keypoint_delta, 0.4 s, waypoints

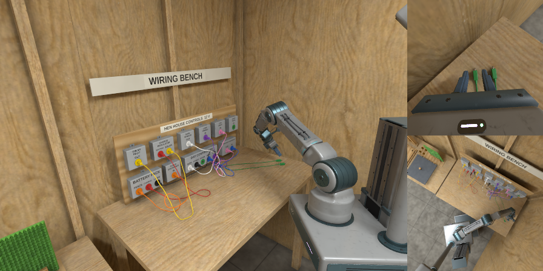R 464 597 1385, 57 82 6, 9 1 -100, 31. Base. Camera 658, -2 31 95, 100 5 0

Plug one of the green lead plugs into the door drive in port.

R499547497497499505502499506 B500500500
